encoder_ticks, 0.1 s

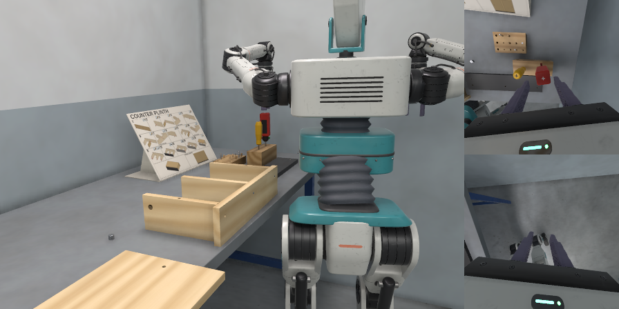R joints 105 65 -78 119 -72 109 -92, 360 -290 246, 0 -1 -100, -51 -86 1, 44. L joints 112 31 -104 54 -73 99 -74, 588 288 254, 0 -1 -100, 99 -11 0, 66. Torso joints 316. Base. Camera -1170 148 420, 96 17 -21, 16 -99 -3
3239,2790,1162,3397,1233,3292,996,44,3321,2400,870,2664,1213,3177,1205,66,316,0,0,2048

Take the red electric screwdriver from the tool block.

3239,2790,1162,3397,1233,3292,997,44,3321,2401,870,2665,1213,3177,1205,66,316,0,0,2048
